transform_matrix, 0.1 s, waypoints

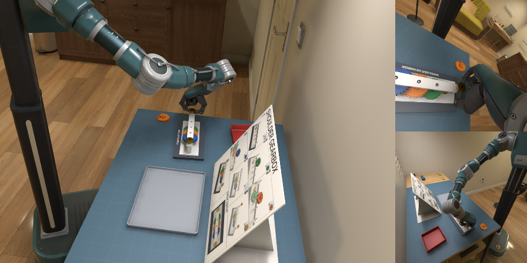R 502 -145 63, 0 0 -100, -75 66 0, 9, tips 18 30 106, 19 63 108, 7 45 62, -10 42 56, -22 41 51. Base. Camera 85 -1275 801, 30 77 -57, 94 -32 7
matrix: -0.659 -0.752 -0.001 0.502 -0.752 0.659 0.002 -0.145 -0.001 0.002 -1.000 0.063; gripper: 0.009; thumb: 0.018 0.030 0.106; index: 0.019 0.063 0.108; middle: 0.007 0.045 0.062; ring: -0.010 0.042 0.056; little: -0.022 0.041 0.051
base: 0.000 0.000 0.000

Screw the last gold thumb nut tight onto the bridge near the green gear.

matrix: -0.736 -0.677 -0.002 0.503 -0.677 0.736 0.004 -0.145 -0.001 0.004 -1.000 0.062; gripper: 0.000; thumb: 0.018 0.036 0.103; index: 0.020 0.054 0.104; little: -0.021 0.041 0.051
